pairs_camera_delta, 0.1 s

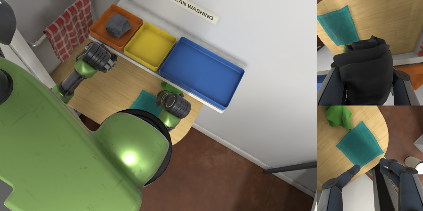R 15 22 1052, -11 36 93, 45 85 -27, 45, tips 0 -32 146, 12 30 147, -12 30 147. L -232 -200 1018, 14 12 98, -65 -74 18, 16, tips 0 17 146, 12 -16 147, -12 -17 147. Base. Camera 1284, 11 -36 -93

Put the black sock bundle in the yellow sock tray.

R: position x=+17 y=+10 z=-2 rotation rx=-1.3 ry=+3.3 rz=+8.2 thumb thumb_x=+0 thumb_y=+0 thumb_z=+0 index index_x=+0 index_y=+0 index_z=+0 middle middle_x=+0 middle_y=+0 middle_z=+0 | L: position x=+38 y=-21 z=-25 rotation rx=+1.2 ry=+2.5 rz=+2.9 grip=-3 thumb thumb_x=+0 thumb_y=-2 thumb_z=+0 index index_x=+0 index_y=+1 index_z=+0 middle middle_x=+0 middle_y=+1 middle_z=-1 | base forward=+0 left=+0 turn_left=+0.0
